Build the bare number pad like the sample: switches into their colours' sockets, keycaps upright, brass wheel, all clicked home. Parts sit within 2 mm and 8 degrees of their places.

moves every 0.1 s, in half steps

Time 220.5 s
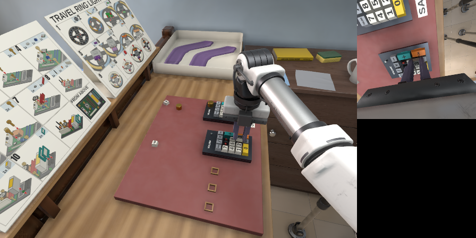C543 R537621355500600500597500475015e562573270

R500510500
R501510498
hold
hold
hold
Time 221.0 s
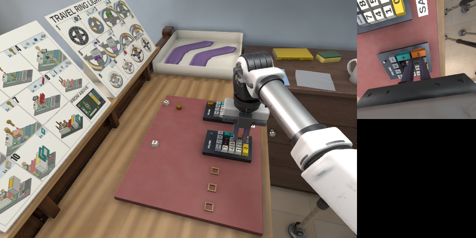C543 R537622355500600500597500476015e563574270

R500500500500500500512
hold
hold
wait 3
R500498500
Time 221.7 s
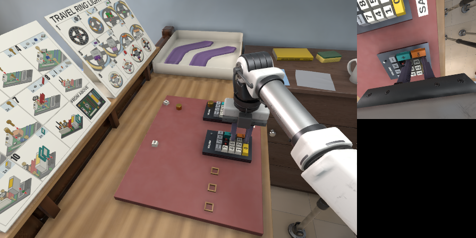C543 R537622355500600500597500475027e563574270

R502494501
R509492497
R523494491
R526500491
